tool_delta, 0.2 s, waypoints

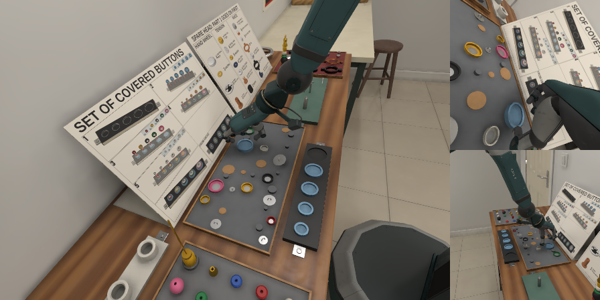R 6 441 507, -4 96 27, -100 -2 -7, 35, tips 15 12 111, 15 81 112, 6 44 74. Camera 474, -8 68 73, 99 12 0

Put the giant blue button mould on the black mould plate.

R502499510500500500501t500500500i500500500m500500499
